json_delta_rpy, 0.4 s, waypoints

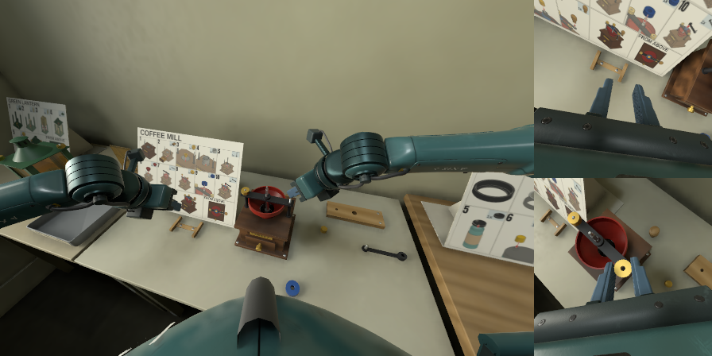R 439 -90 228, 47 34 -82, 59 -80 0, 24. L 427 247 190, 47 -5 -88, -9 -100 1, 31. Base. Head -2 41. Camera 113 -3 558, 75 -2 -66, -3 -100 0

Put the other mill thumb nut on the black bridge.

{"right": {"position": {"x": -13.4, "y": -4.8, "z": -16.1}, "rotation": {"roll": -0.1, "pitch": 0.3, "yaw": -0.4}, "grip": 0.01}, "left": {"position": {"x": 0.7, "y": -0.1, "z": -0.3}}, "base": {"forward": 0.0, "left": -0.1, "turn_left": 0.0}, "head": {"pan": 0.4, "tilt": 0.1}}
